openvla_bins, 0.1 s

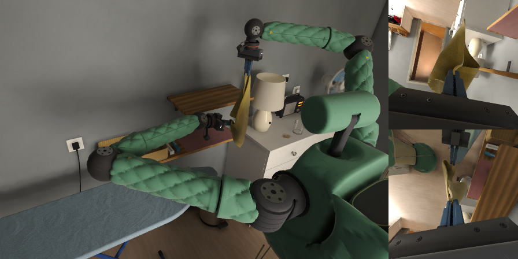R 267 -286 1254, -4 85 53, -82 -33 47, 3. L 180 -35 1325, 77 3 64, -55 -47 69, 3. Base. Camera 975, 4 -85 -53

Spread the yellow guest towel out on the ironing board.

129 131 129 127 140 135 0 123 127 124 126 126 132 0 128 128 128
